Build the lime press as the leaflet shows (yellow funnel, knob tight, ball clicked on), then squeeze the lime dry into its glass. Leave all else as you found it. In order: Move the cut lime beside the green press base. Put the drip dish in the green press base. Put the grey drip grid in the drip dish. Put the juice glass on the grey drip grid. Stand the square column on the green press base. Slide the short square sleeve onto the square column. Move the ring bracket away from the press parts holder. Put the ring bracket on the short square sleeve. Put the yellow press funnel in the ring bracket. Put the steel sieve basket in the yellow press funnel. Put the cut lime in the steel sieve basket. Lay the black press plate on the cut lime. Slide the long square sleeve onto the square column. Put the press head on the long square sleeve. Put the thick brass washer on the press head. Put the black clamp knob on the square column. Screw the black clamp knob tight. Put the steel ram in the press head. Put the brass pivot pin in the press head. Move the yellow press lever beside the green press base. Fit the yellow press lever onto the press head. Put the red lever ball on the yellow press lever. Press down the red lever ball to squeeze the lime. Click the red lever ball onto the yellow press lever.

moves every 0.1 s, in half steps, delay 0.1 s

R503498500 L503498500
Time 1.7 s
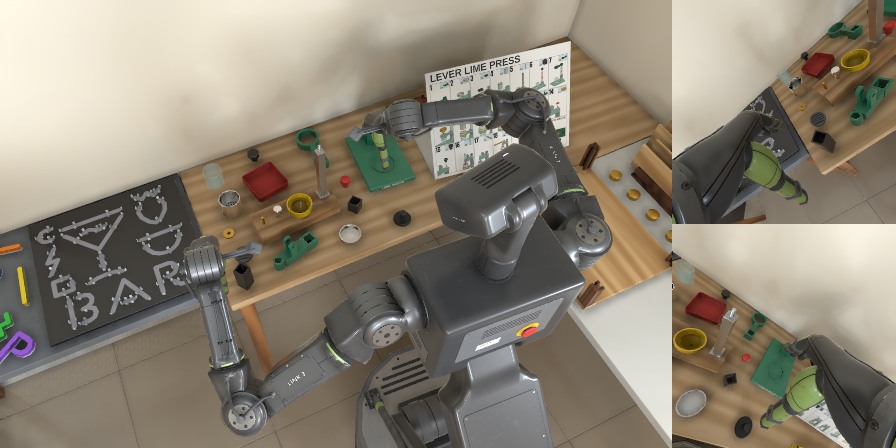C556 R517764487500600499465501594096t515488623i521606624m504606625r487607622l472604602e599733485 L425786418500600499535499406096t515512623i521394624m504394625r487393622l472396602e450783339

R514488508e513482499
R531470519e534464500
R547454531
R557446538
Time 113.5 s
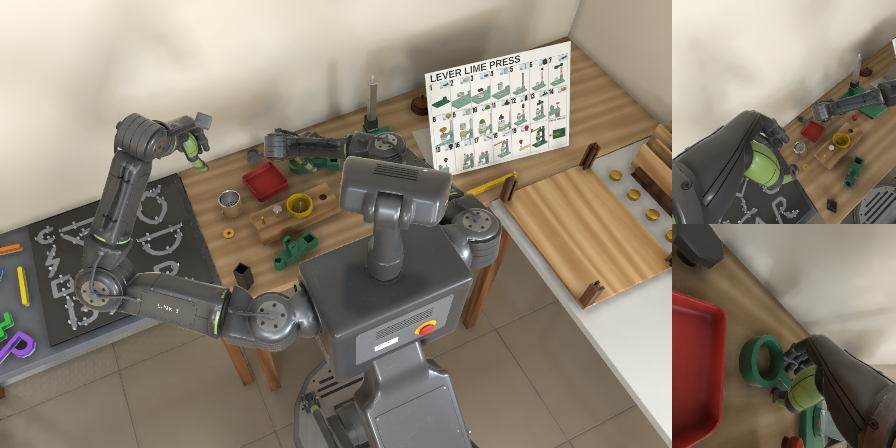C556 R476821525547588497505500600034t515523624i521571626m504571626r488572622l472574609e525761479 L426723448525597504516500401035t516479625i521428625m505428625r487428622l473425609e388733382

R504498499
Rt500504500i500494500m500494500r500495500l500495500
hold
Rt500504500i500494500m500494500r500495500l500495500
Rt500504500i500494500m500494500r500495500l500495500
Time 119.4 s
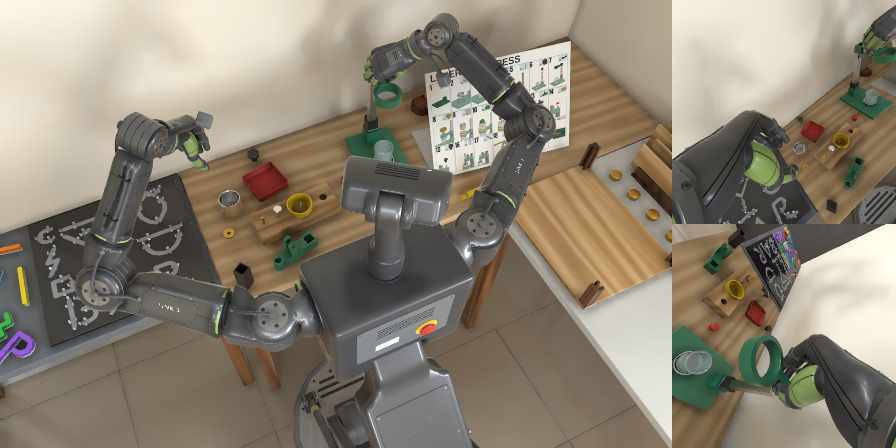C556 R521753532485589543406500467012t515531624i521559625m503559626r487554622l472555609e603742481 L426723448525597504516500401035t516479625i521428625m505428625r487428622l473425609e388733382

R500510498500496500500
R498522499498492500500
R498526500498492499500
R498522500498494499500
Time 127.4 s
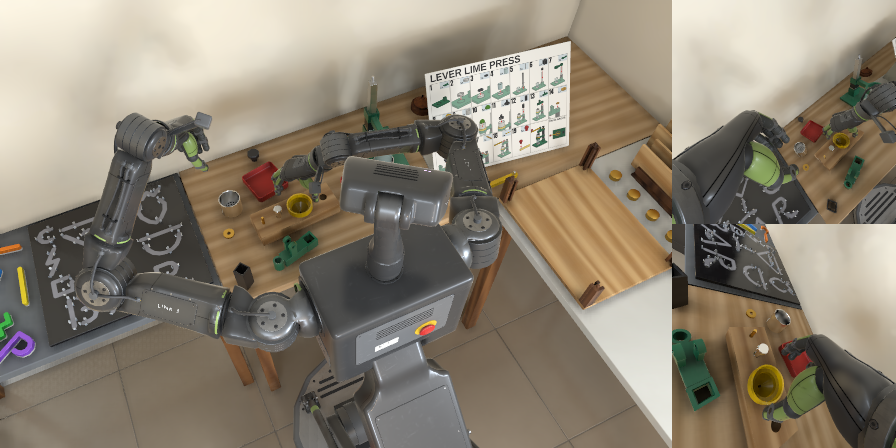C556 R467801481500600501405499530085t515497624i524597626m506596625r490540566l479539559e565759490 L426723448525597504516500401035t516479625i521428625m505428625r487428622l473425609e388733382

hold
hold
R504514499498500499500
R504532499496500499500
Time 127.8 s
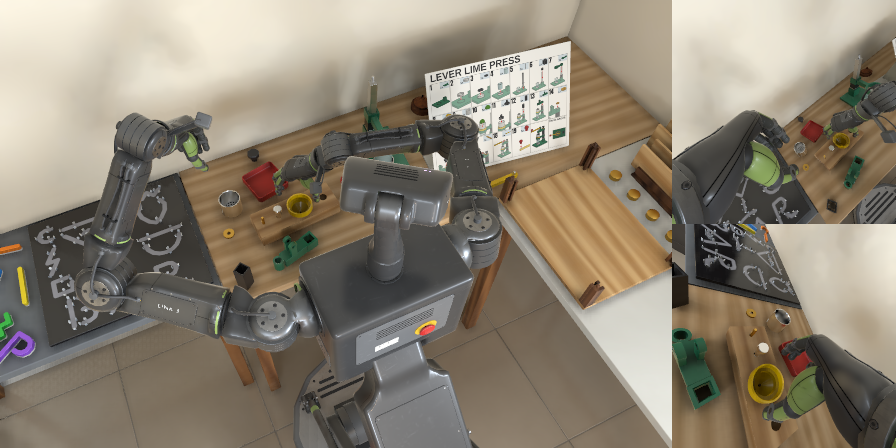C556 R467801481499600501405499530085t515497624i524597626m506596625r490540566l479539559e566759490 L426723448525597504516500401035t516479625i521428625m505428625r487428622l473425609e388733382

R504540499496500499500
R504536499
R503528497
R503520497
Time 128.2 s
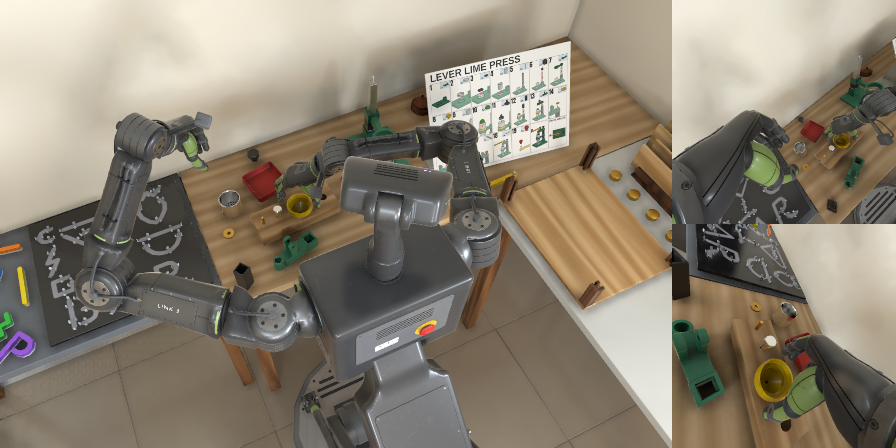C556 R468809480501600498405501530085t515497624i524597626m506596625r490540566l479539559e566763490 L426723448525597504516500401035t516479625i521428625m505428625r487428622l473425609e388733382

R502510500
hold
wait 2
Rt500505500i500496500m500495500
hold
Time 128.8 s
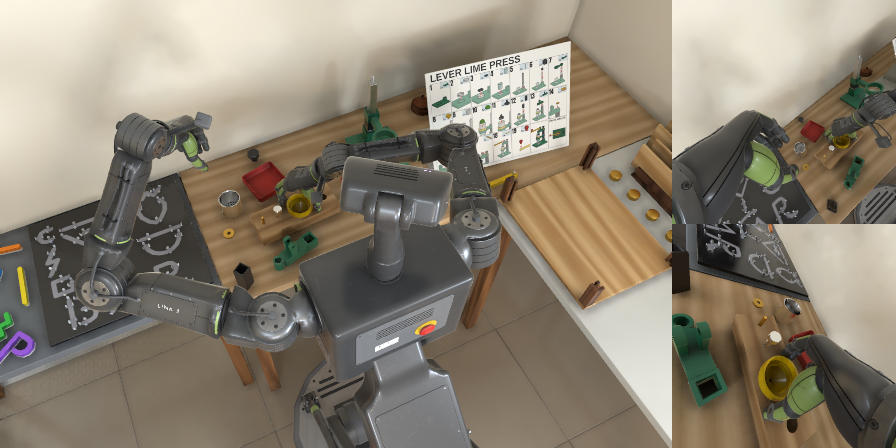C556 R468812480501600498405501530085t515497624i523597626m506596625r490540566l479539559e567765489 L426723448525597504516500401035t516479625i521428625m505428625r487428622l473425609e388733382

Rt500505500i500496500m500495500
Rt500505500i500496500m500495500
Rt500505500i500496500m500495500
Rt500505500i500496500m500495500
Rt500505500i500496500m500495500
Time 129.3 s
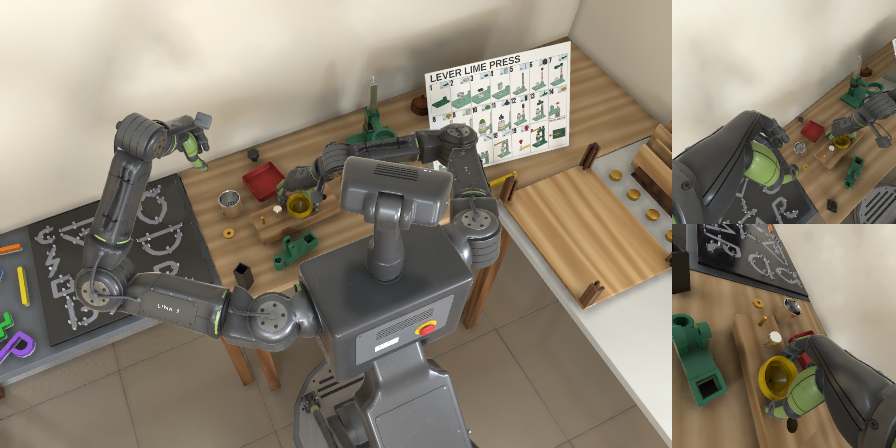C556 R468812480501600498405501530070t515505624i523590626m506588625r490540566l479539559e566765489 L426723448525597504516500401035t516479625i521428625m505428625r487428622l473425609e388733382

Rt500505500i500496500m500495500
Rt500499500i500496500m500501500
Rt500501500i500501500m500499500
Rt500512500i500496500m500494499r500500499l500500499
Rt501524498i499491500m500489499r500500497l500500497
Rt501531495i499485499m500485497l501500497
Rr500500497
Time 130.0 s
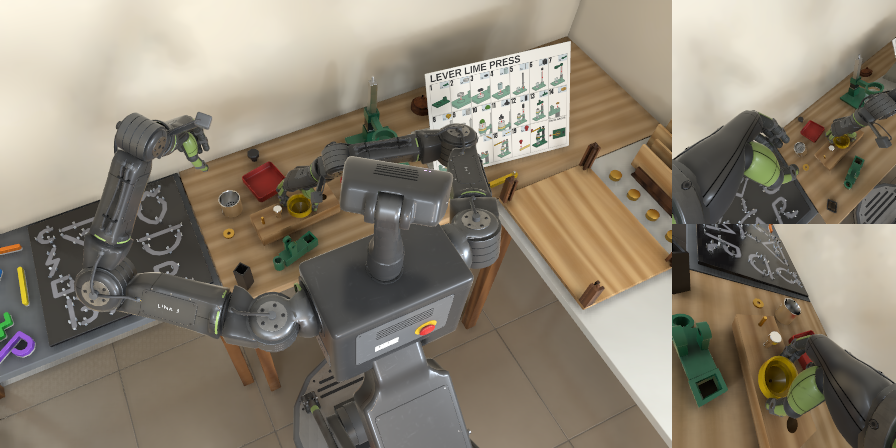C556 R468812480501600498405501530063t515508625i524586626m506586625r490541565l478539558e566765489 L426723448525597504516500401035t516479625i521428625m505428625r487428622l473425609e388733382

Rt501530495i499484499m500484497r500500497l501501498
Rl501501498
Rt502529495r500500497l500500498
Rr500500497l500500498
hold
R504482499r500501497l500501498
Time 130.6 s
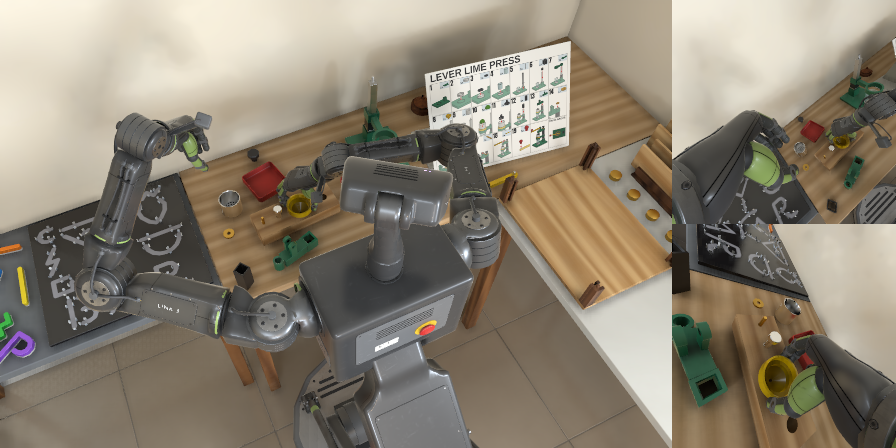C556 R468812480501600498405501530061t515509624i524586626m506586625r490540560l479540554e567765489 L426723448525597504516500401035t516479625i521428625m505428625r487428622l473425609e388733382

R503454497
R506434501e502458508
R514426505r499501499l500501499
R534432521500498500500
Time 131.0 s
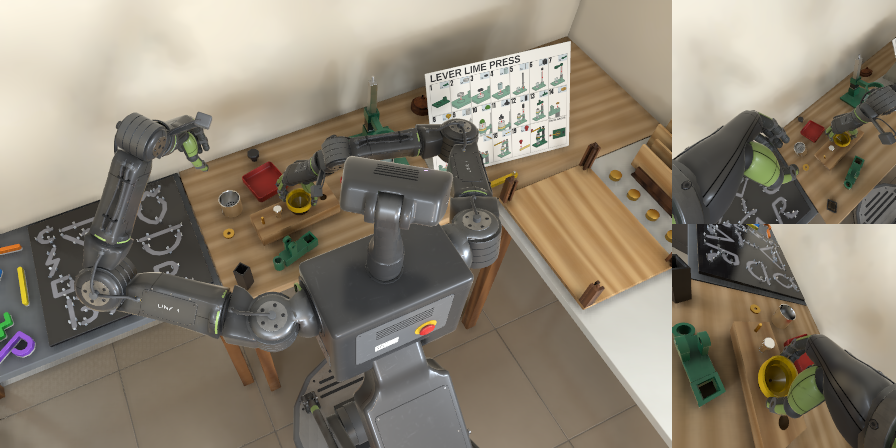C556 R468804480500600498405501530061t515509624i524586626m506586625r490541557l479541552e567760490 L426723448525597504516500401035t516479625i521428625m505428625r487428622l473425609e388733382

R561448541500496500500
R581458555500494502500r500501499
R586462560502494501500
R586460558502494500500
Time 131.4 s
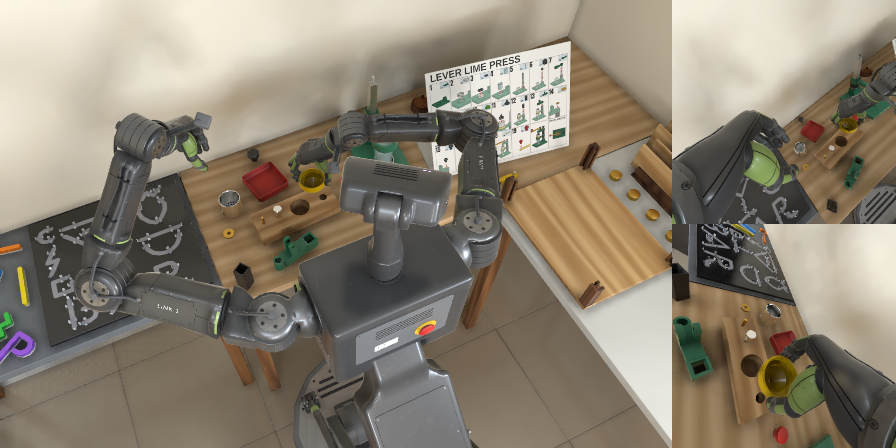C556 R479792489500600498404500527061t516509624i524586626m506586625r490542556l478542551e579754490 L426723448525597504516500401035t516479625i521428625m505428625r487428622l473425609e388733382

R583460556502496500500
R581460557502496501500
R583460556502494500500e562484475
R586462558502494500500e550482478
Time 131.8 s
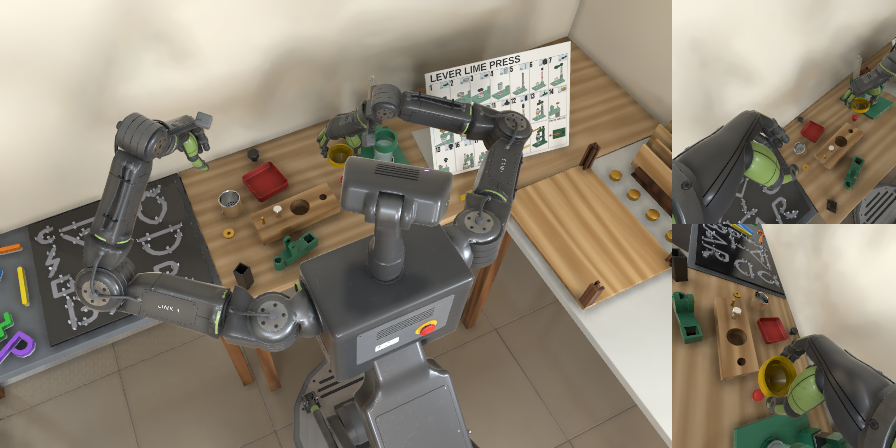C556 R498784502499600500403499524061t516509624i524586626m506586625r490543556l478542551e595751485 L426723448525597504516500401035t516479625i521428625m505428625r487428622l473425609e388733382

R584462558502496500500e546488477
R583472556502496500500e538498479
R579480555502494501500e534498480
R563504543e527500483
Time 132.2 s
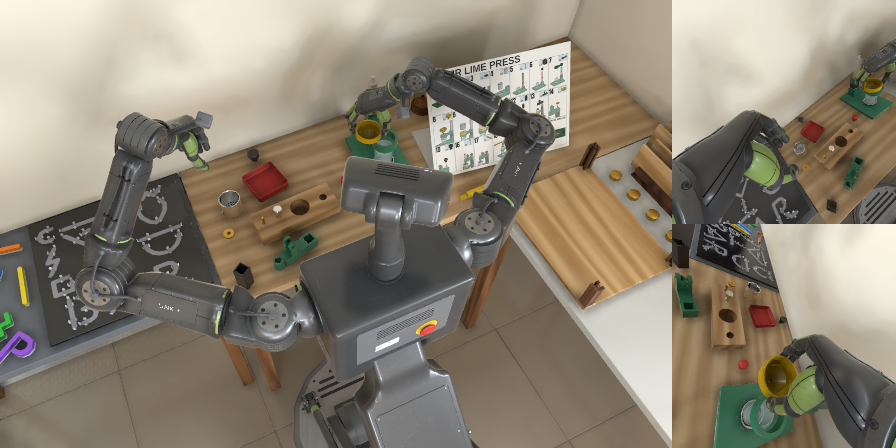C556 R516776515499600502402498520061t516509624i524586626m506586625r490543556l478542551e606749480 L426722448525597504516500401035t516479625i521428625m505428625r487428622l473425609e388733382

R537520524e514504490
R512522509e503510497
R502510501
hold
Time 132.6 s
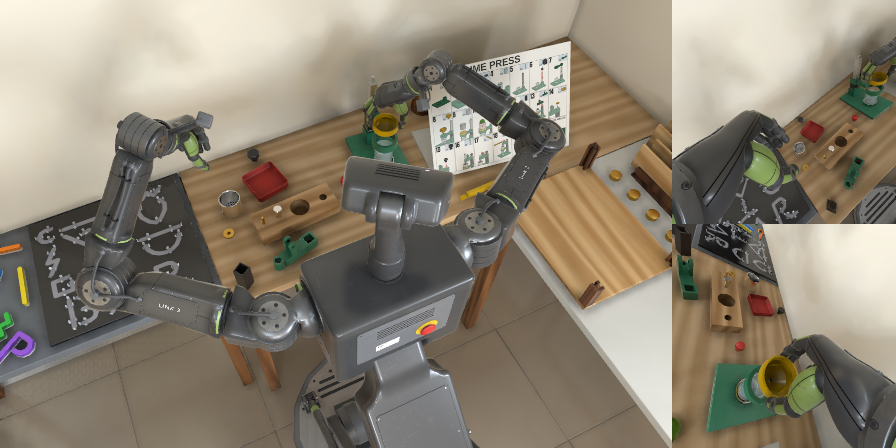C556 R525780522498600502402498518061t516509624i524586626m506586625r490543556l478542551e610750477 L426723448525597504516500401035t516479625i521428625m505428625r487428622l473425609e388733382

hold
hold
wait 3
R499498496
R497498497
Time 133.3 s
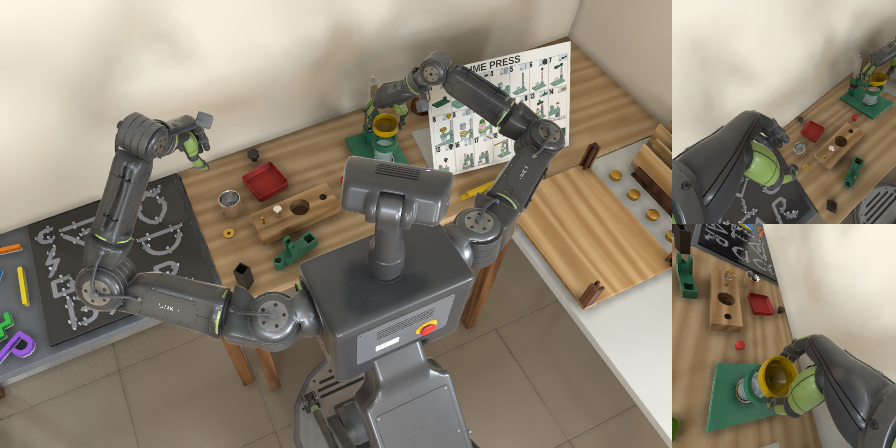C556 R525780522499600502402498518061t516509624i524586626m506586625r490543556l478542551e610750477 L426723448525597504516500401035t516479625i521428625m505428625r487428622l473425609e388733382

hold
hold
R501498498
R501500498
R501510498
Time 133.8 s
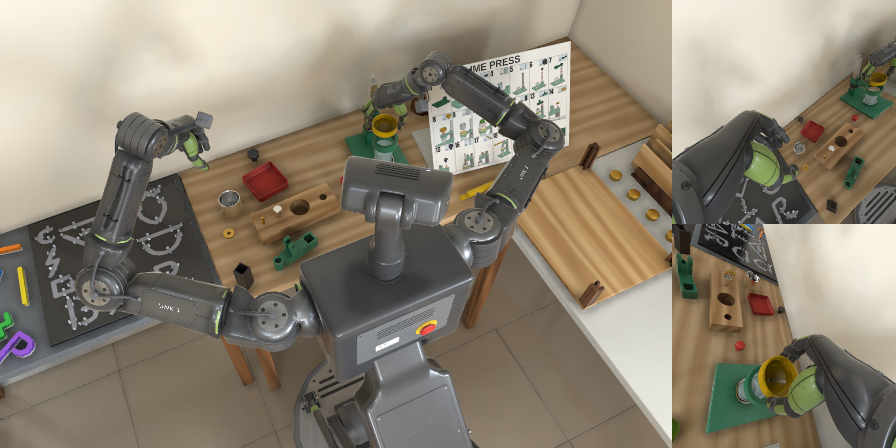C556 R525780522499600502402498518061t516509624i524586626m506586625r490543556l478542551e610750477 L426723448525597504516500401035t516479625i521428625m505428625r487428622l473425609e388733382

R503522497498500499500
R503526497
R502524500498500499500
R501522498
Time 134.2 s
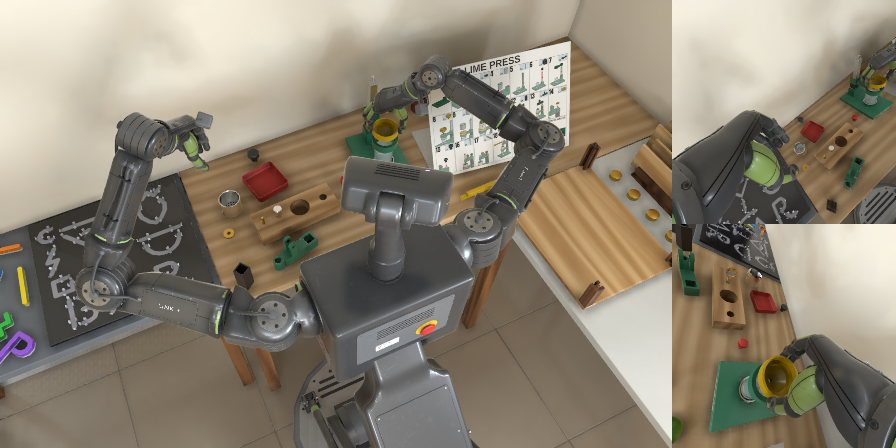C556 R525784521499600501402499518061t516509624i524586626m506586625r490543556l478542551e610752477 L426723448525597504516500401035t516479625i521428625m505428625r487428622l473425609e388733382

R501518498
R501514498
R500512498
hold
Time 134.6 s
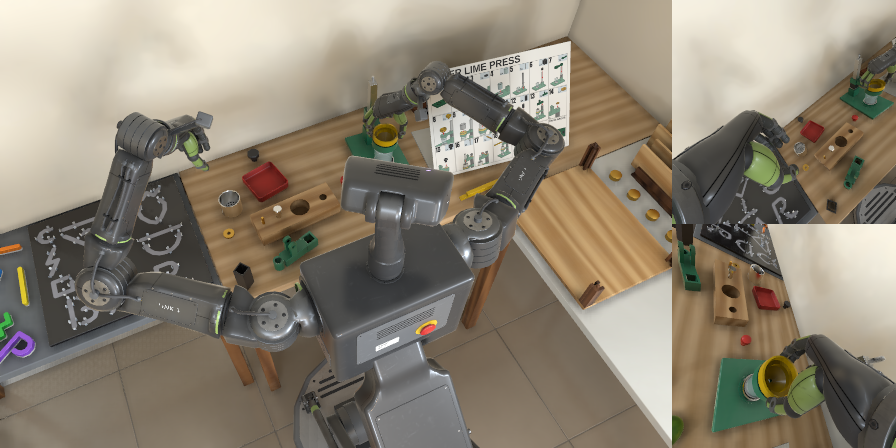C556 R525789521500600500402500518061t516509624i524586626m506586625r490543556l478542551e610753477 L426723448525597504516500401035t516479625i521428625m505428625r487428622l473425609e388733382

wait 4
Rt501515499i499492500m500492499
Rt500499500i500499500m500499500
Rt500498500i500502500m500502500
R501496498t500497500i500504500m500504500
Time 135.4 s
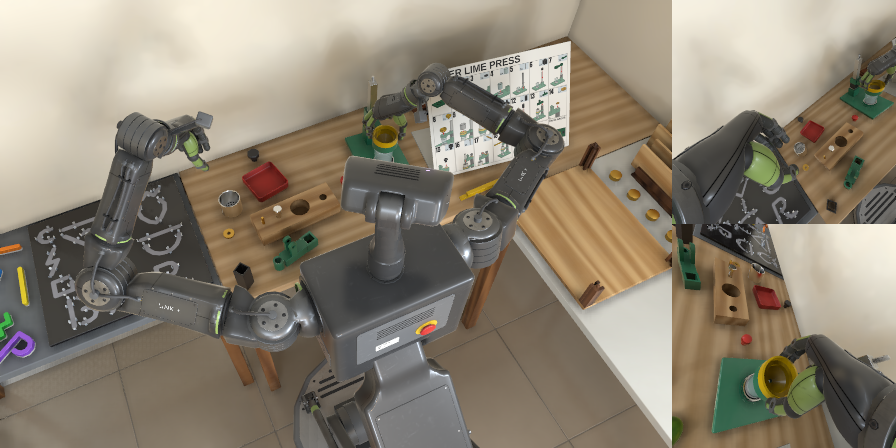C556 R525790521500600500402500518064t516507624i524586626m506586625r490543556l478542551e610753477 L426723448525597504516500401035t516479625i521428625m505428625r487428622l473425609e388733382

Rt500490500i500511500m500511500r500499502l500499502
R501490498t500487500i500512500m500512500r500497503l500499504
R500464498t500492500i500506500m500507500r500498506l500499503
R493440496r500499504l501499505
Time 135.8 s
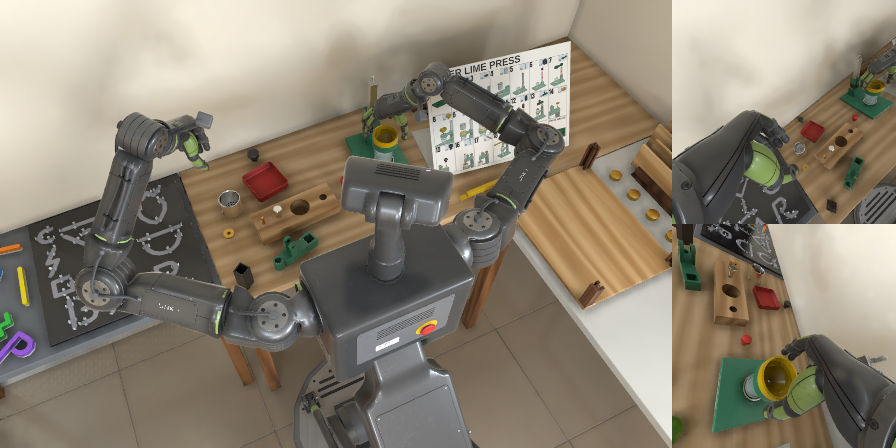C556 R526788521500600500402500518087t515496625i524599626m506597625r490540559l478540554e610753477 L426723448525597504516500401035t516479625i521428625m505428625r487428622l473425609e388733382

R464446486r500500503l501499504
R430468475r500500502l501499504e459486526
R408490468r500500502l500500502e446492531
R404504467r500500502e441496530
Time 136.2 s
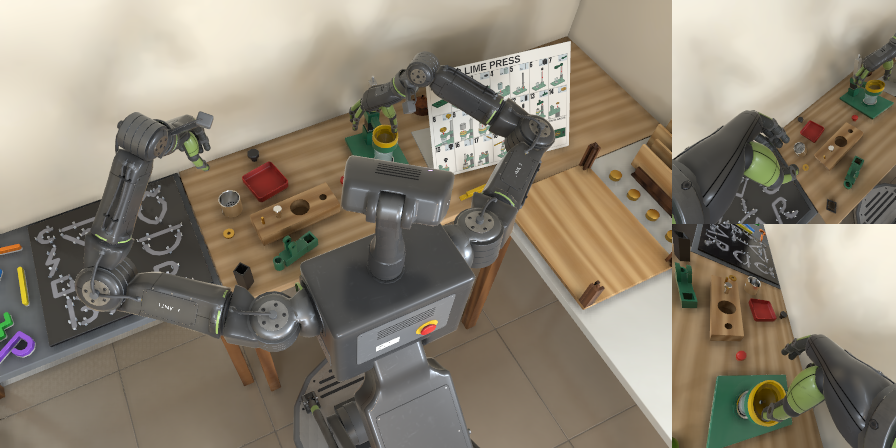C556 R515779518500600500402500518087t516496625i524597626m506598625r490540563l479539559e605750480 L426723448525597504516500401035t516479625i521428625m505428625r487428622l473425609e388733382

R406516467500498500500r500500502l500500501
R408520466r500500502
R406524467
R408524468
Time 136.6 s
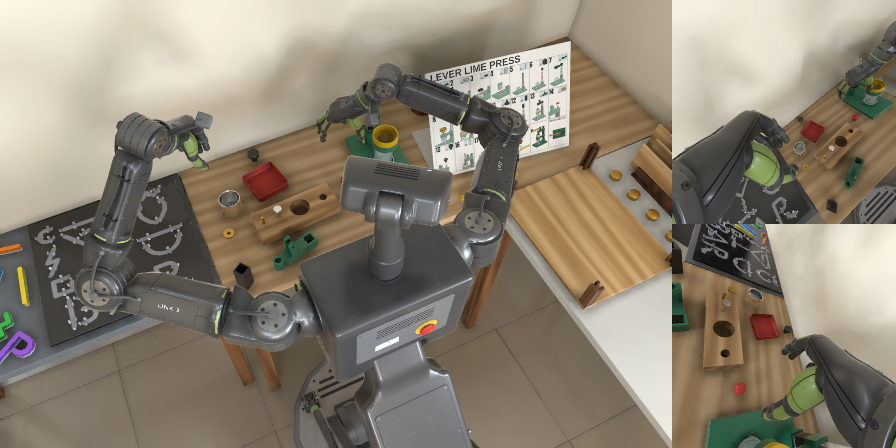C556 R494783511500600500401500517087t516496625i524597626m506598625r490540565l478539560e591750487 L426723448525597504516500401035t516479625i521428625m505428625r487428622l473425609e388733382

R408524468e424506516
R408524468e421504513
R408522468e422504508
R408524468
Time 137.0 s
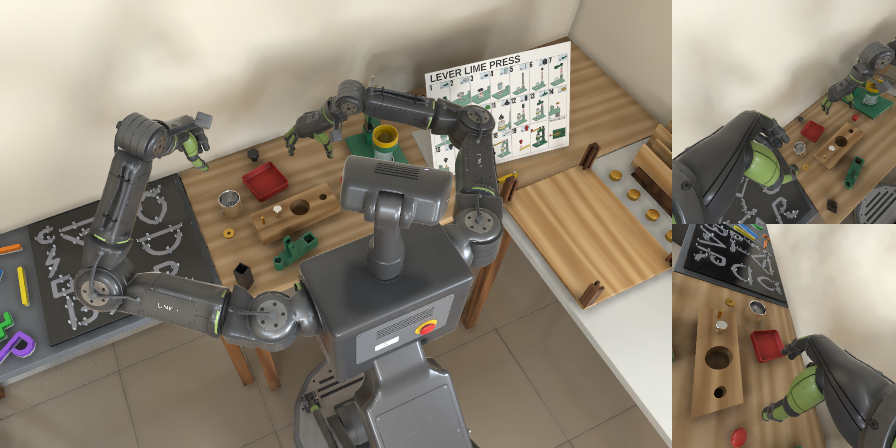C556 R473789504501600500401501517087t516496625i524597626m506598625r490540566l478539560e573752491 L426723448525597504516500401035t516479625i521428625m505428625r487428622l473425609e388733381

R408522468
R408524468
R410524468
R408524468
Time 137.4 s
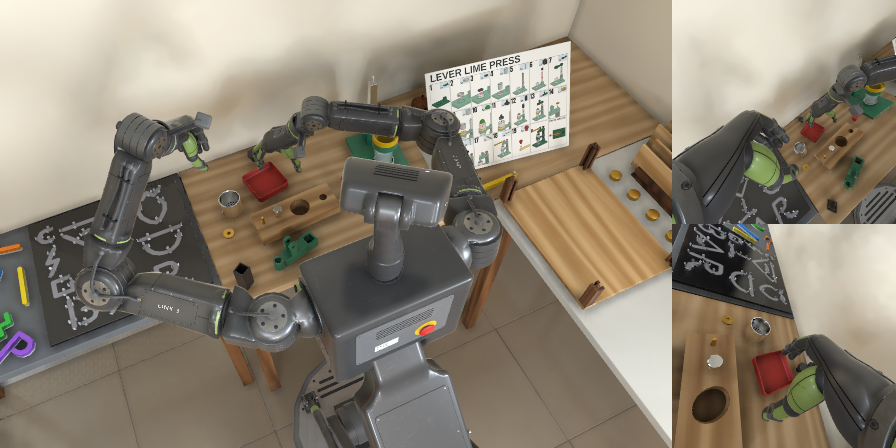C556 R452795497501600500401501517087t516496625i524597626m506598625r490540566l478539560e554754490 L426723448525597504516500401035t516479625i521428625m505428625r487428622l473425609e388733382

R408522468e412504474
R410522468e412502467
R413522469e413502461
R422522473500498502500e420496459
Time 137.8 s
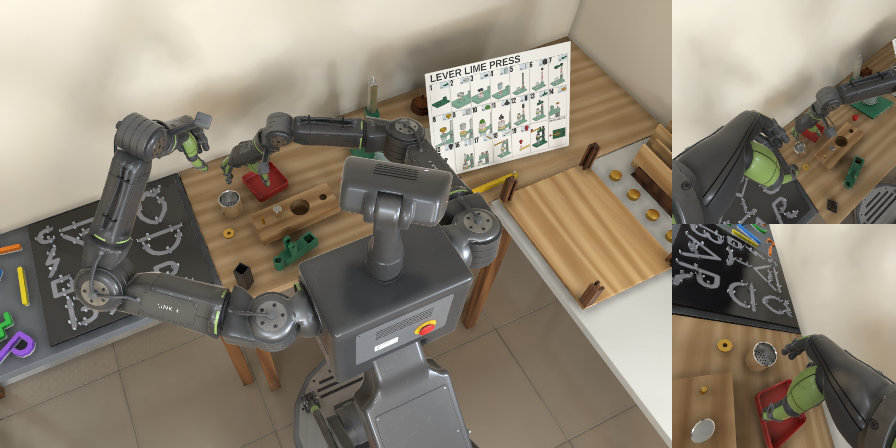C556 R431800490501600500401501517087t516496625i524597626m506598625r490540566l478539560e534755485 L426723448525597504516500401035t516479625i521428625m505428625r487428622l473425609e388733382

R442514481e436490466
R462506488
R484502493
hold
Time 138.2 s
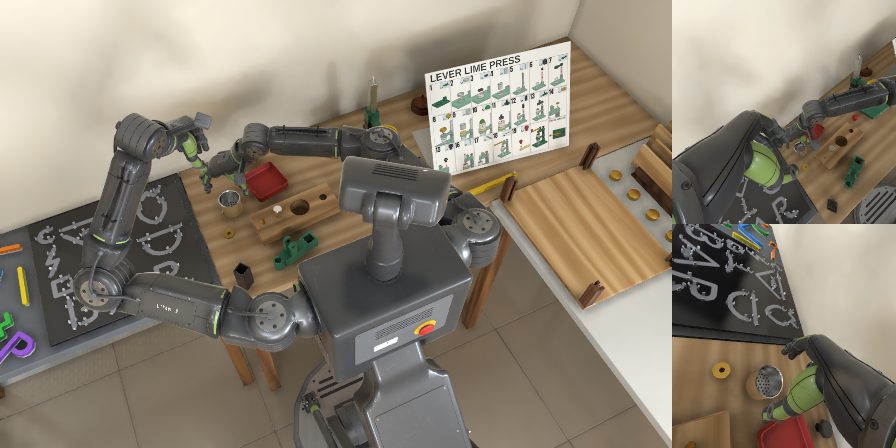C556 R419804486500600500401500516087t516496625i524597626m506598625r490540566l478539560e520754477 L426723448525597504516500401035t516479625i521428625m505428625r487428622l473425609e388733382

hold
hold
hold
hold
hold
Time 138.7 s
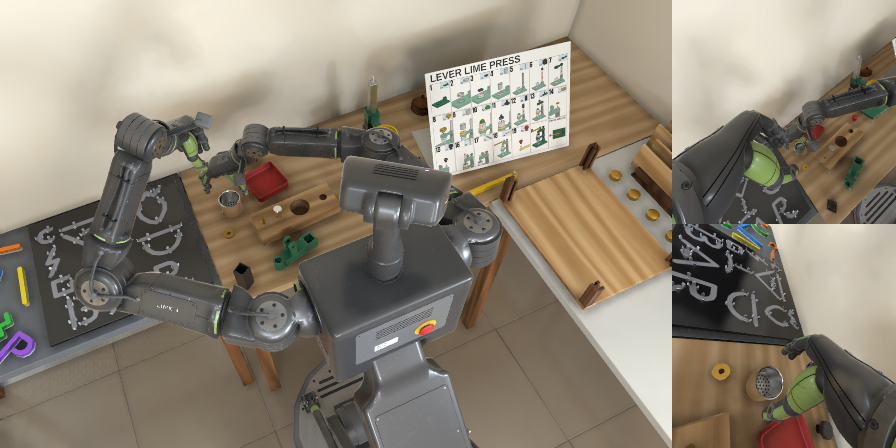C556 R419804486500600500401500516087t516496625i524597626m506598625r490540566l478539560e519754477 L426723448525597504516500401035t516479625i521428625m505428625r487428622l473425609e388733382

R504496499
hold
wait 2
R504512499t499504500i500497500m500495500
R504526499
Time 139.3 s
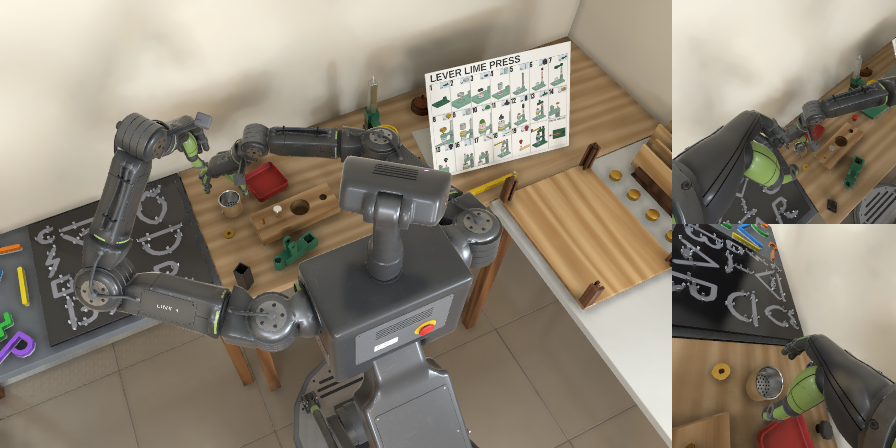C556 R419804486500600500401500516087t516496625i524597626m506598625r490540566l478539560e520754477 L426723448525597504516500401035t516479625i521428625m505428625r487428622l473425609e388733382

R504530499498500500500t500504500i500497500m500495500
R504528499t500503500i500497500m500495500
R504528499t500503500i500497500m500495500
R504524499t500503500i500497500m500495500
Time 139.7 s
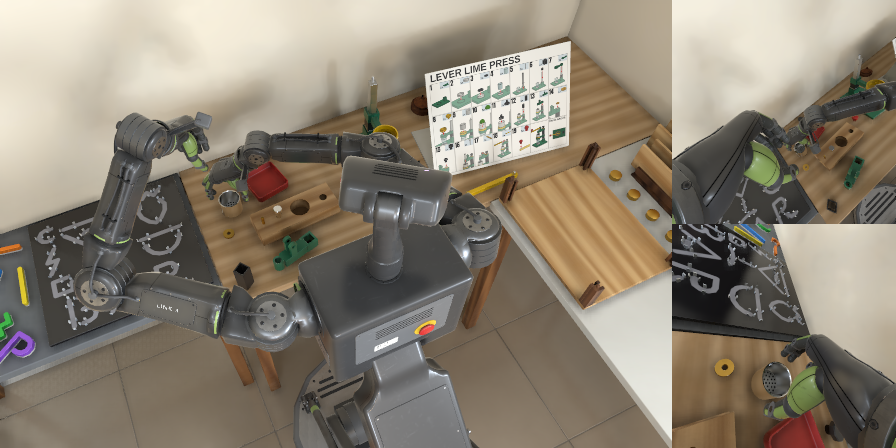C556 R420811486500600499401500516076t515501625i524593626m506591625r490540566l478539560e520758476 L426723448525597504516500401035t516479625i521428625m505428625r487428622l473425609e388733382

R501518498t500503500i500497500m500495500
R501512498t500503500i500497500m500495500
Rt500503500i500497500m500495500
R504500499t500503500i500497500m500495500
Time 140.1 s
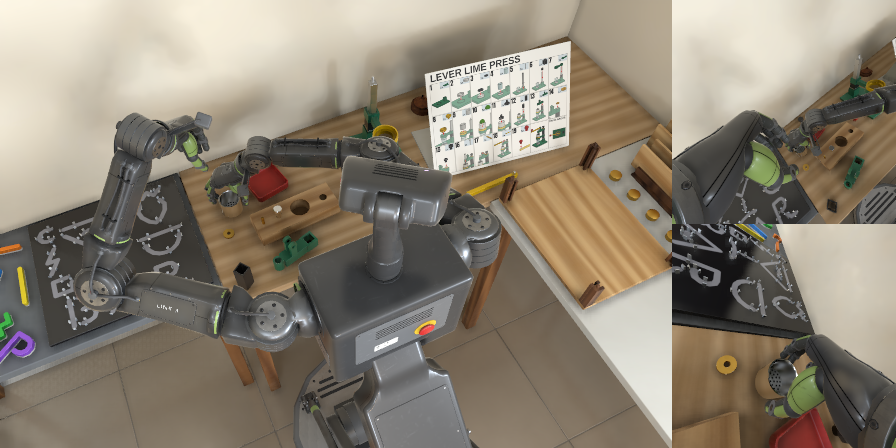C556 R419815486500600499401500516067t515505625i524589626m506584625r490540566l478539560e520761476 L426723448525597504516500401035t516479625i521428625m505428625r487428622l473425609e388733382

Rt500503500i500497500m500495500
Rt500503500i500497500m500495500
Rt500503500i500497500m500495500
Rt500504500i500497500m500495500
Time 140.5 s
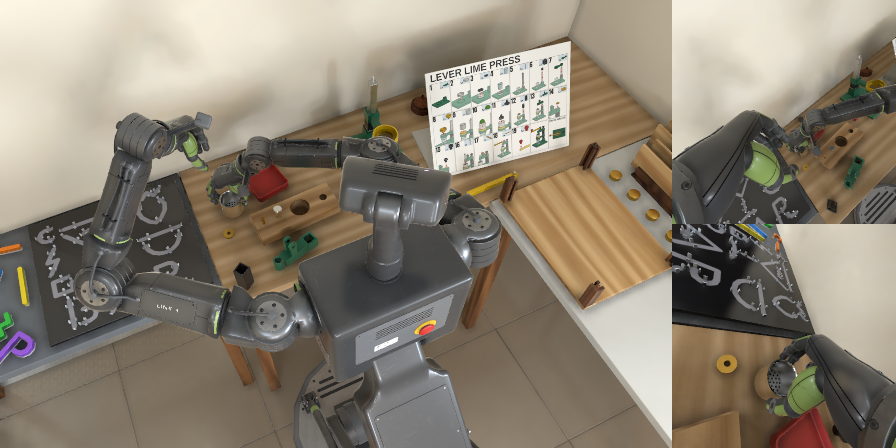C556 R420815486500600499401500516059t515508625i524585626m506579625r490540566l478539560e520761476 L426723448525597504516500401035t516479625i521428625m505428625r487428622l473425609e388733382

Ri500497500m500499500
Rt500499500i500496500
Ri500496500m500501500
Ri500496500
